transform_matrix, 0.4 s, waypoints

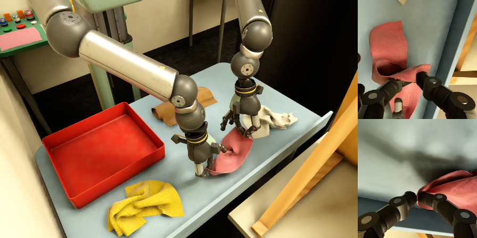R 685 -53 60, 19 17 -97, -46 89 6, 0, tips 0 -10 144, 23 86 141, 0 8 145, -23 86 141. L 677 116 114, 25 0 -97, 96 11 24, 0, tips 0 6 146, 23 -77 145, 0 -10 148, -23 -78 145. Base. Camera 984 -375 714, -58 41 -70, 60 80 -2
right matrix: -0.868 -0.456 0.195 0.685 -0.429 0.888 0.169 -0.053 -0.250 0.063 -0.966 0.060; gripper: 0.000; thumb: 0.000 -0.010 0.144; index: 0.023 0.086 0.141; middle: 0.000 0.008 0.145; ring: -0.023 0.086 0.141
left matrix: -0.107 0.963 0.246 0.677 0.994 0.111 -0.002 0.116 -0.029 0.244 -0.969 0.114; gripper: 0.000; thumb: 0.000 0.006 0.146; index: 0.023 -0.077 0.145; middle: 0.000 -0.010 0.148; ring: -0.023 -0.078 0.145
base: 0.000 0.000 0.000

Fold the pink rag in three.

right matrix: -0.754 -0.631 0.184 0.677 -0.621 0.776 0.114 -0.054 -0.214 -0.028 -0.976 0.096; gripper: 0.001; thumb: 0.000 -0.007 0.143; index: 0.023 0.082 0.142; middle: 0.000 0.003 0.144; ring: -0.023 0.082 0.143
left matrix: -0.075 0.974 0.214 0.670 0.997 0.077 -0.002 0.121 -0.019 0.214 -0.977 0.137; thumb: 0.000 -0.006 0.140; middle: 0.000 0.010 0.139
